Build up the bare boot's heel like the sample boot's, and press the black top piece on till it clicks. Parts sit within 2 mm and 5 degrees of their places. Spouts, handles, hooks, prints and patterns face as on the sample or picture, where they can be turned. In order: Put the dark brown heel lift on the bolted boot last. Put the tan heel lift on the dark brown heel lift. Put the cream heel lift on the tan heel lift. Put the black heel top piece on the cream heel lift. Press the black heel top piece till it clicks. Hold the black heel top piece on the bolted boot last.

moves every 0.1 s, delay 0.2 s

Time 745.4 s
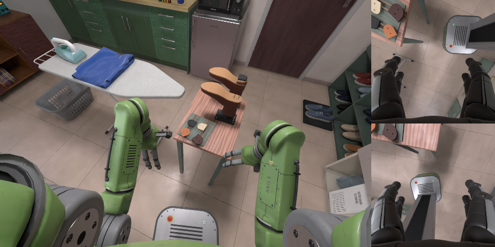C555 R558649300495600508598506480126t518426647i518574647m482574647r482426647e549617225 L471650317513599502493503400126t518574647i518426647m482426647r482574647e452616245

hold
B501503499
B505511495
L499500500 B511522490
B517533485
R494499503 B521542480
B525548477
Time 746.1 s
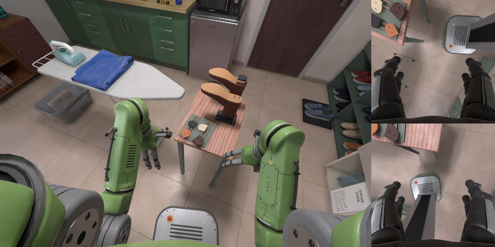C555 R557650301494599508598507480126t518426647i518574647m482574647r482426647e548617226 L470649318513599502493503400126t518574647i518426647m482426647r482574647e451616246

B528553475
B529556474
B529557473
B529556474
B527552475
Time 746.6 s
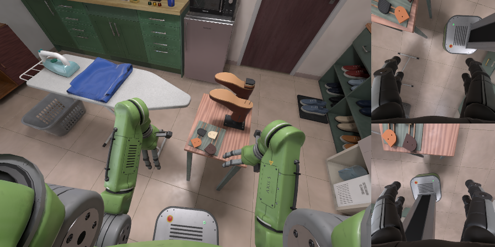C555 R558649300495600508598507480126t518426647i518574647m482574647r482426647e552617224 L471650317513599502493503400126t518574647i518426647m482426647r482574647e455616243

B524546478
B519538482
B515530486
B510520491
B504509496
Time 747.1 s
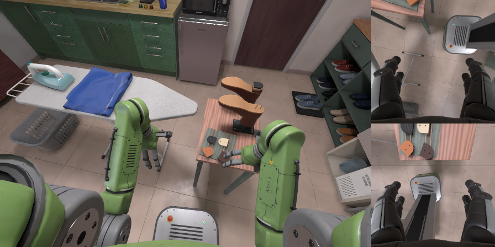C556 R559649300495600508598506480126t518426647i518574647m482574647r482426647e552617224 L472650316514599501493502400126t518574647i518426647m482426647r482574647e456616243

hold
hold
hold
hold
hold
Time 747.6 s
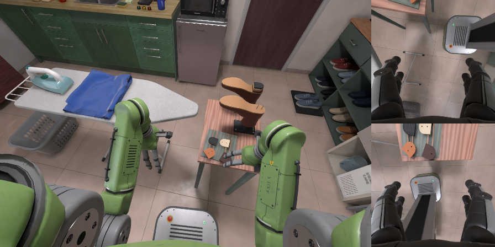C555 R558649300495600508598507480126t518426647i518574647m482574647r482426647e548617226 L471650317513599502493503400126t518574647i518426647m482426647r482574647e452616246

R498500501
hold
hold
hold
R501500503t500504500i500496500m500496500r500504500
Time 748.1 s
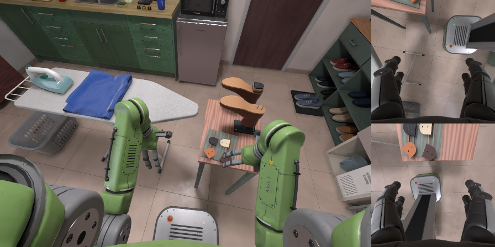C555 R558649300495600508598506480126t518426647i518574647m482574647r482426647e549617225 L471650317513599501493502400126t518574647i518426647m482426647r482574647e453616245

R500501508t500510500i500490500m500490500r500510500
R498506517t500512500i500488500m500488500r500511500
R496513525t500510500i500489500m500489500r500511500
R494526528t500507500i500489500m500489500r500511500
R493538527501501500500t500505500i500489500m500489500r500511500e503522517
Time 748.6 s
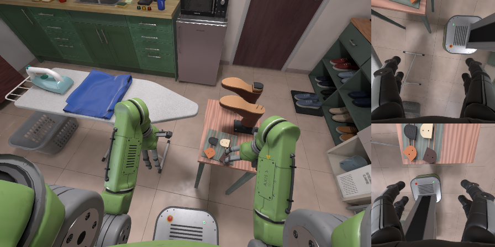C555 R558651306495600508598507480110t518437647i518563647m482563647r482437647e550618230 L471650317513599502493503400126t518574647i518426647m482426647r482574647e452616245

R494542527504502499500t500505500i500489500m500489500r500511500
R497539527508505498500t500506500i500489500m500489500r500511500
R499530524511509496500t500507500i500496500m500496500r500504500
R501522518512512495500t500508500i500496500m500496500r500504500
R501514512514513494500t500508500r500503500
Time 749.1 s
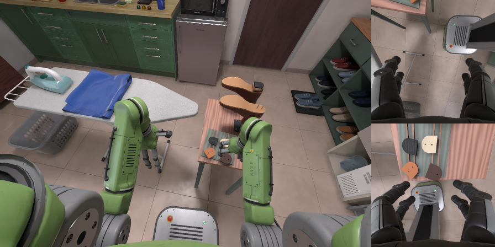C555 R555670321498599514597505475085t518446647i518547647m482547647r482453647e551629239 L471649317513599502493503400126t518574647i518426647m482426647r482574647e452616245

R501509507515512493500t500503500i500489499m500489499r500511499
R500507503515511492500t500498500i500499500m500499500r500501500
R500506501515510492500t500502500r500499500
R500505501515509491500i500504500m500504500
R500505500515508490500
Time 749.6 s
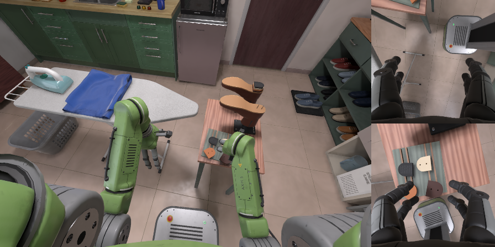C555 R556677327516592536589502455073t518453647i518541647m482541647r482459647e552637231 L471649317513599502493503400126t518574647i518426647m482426647r482574647e452616245

R499504500515508490500
R499504500514508491500
R499504500511507492500
R499504500509506493500
R499503500506504496500
